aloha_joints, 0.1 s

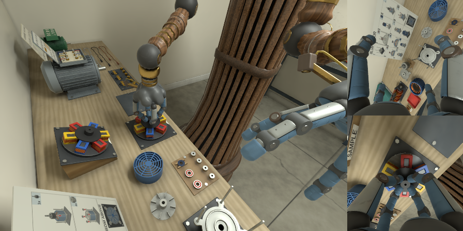R joints 7 12 -38 73 7 -82 -130, 561 -33 74, 0 0 -100, -94 35 0, 23, tips 0 -20 179, 21 0 179, 0 23 178, -22 0 179. L joints 15 4 20 112 28 -88 26, 634 456 355, 61 -17 -77, -50 -84 -20, 195, tips 0 110 179, 110 0 179, 0 -110 179, -110 0 179. Torso joints 706. Base. Camera 877 418 590, -53 -52 -67, -75 66 8
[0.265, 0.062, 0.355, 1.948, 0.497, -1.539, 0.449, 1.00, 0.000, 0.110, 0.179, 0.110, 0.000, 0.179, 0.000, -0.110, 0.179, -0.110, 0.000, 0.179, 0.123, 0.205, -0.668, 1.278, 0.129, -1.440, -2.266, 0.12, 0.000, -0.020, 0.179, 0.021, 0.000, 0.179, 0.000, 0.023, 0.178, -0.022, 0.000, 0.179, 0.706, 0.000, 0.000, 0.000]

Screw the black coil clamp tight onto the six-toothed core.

[0.265, 0.062, 0.355, 1.948, 0.497, -1.539, 0.449, 1.00, 0.000, 0.110, 0.179, 0.110, 0.000, 0.179, 0.000, -0.110, 0.179, -0.110, 0.000, 0.179, 0.103, 0.199, -0.639, 1.281, 0.121, -1.443, -2.069, 0.04, 0.000, -0.006, 0.172, 0.003, 0.002, 0.169, 0.002, 0.004, 0.167, -0.003, -0.002, 0.168, 0.707, 0.000, 0.000, 0.000]
